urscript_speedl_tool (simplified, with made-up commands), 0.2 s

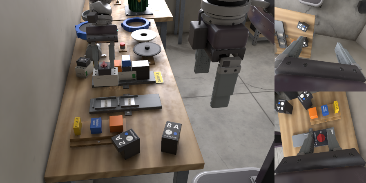R -116 428 682, 4 81 -58, -100 1 -5, 39. L 127 275 372, 0 100 0, 8 0 -100, 94. Base. Camera 590, -2 62 78, 100 3 0

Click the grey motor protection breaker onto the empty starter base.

right: speedl(in_tool([-0.066, 0.004, 0.125, 0.06, 0.01, -0.13]), a=5)
right: rq_move(254)
left: speedl(in_tool([-0.002, 0.000, 0.000, 0.00, 0.00, 0.00]), a=5)
left: rq_move(0)
set_base([0.000, 0.000, 0.00])
